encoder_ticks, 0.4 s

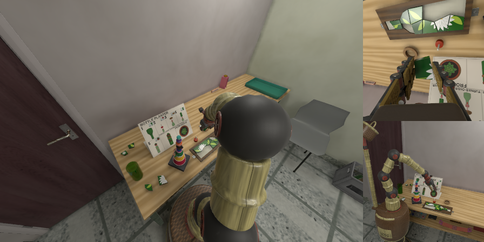R joints 48 -16 35 113 3 19 137, 381 -376 240, 32 -33 -89, 18 94 -29, 39. Torso joints 176. Base. Camera 35 136 891, 54 -46 -70, -64 -77 0
2590,1870,2450,3339,2079,2266,3611,39,176,0,0,2048

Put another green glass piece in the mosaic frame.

2671,2003,2463,3273,2056,2369,3627,35,176,0,0,2048
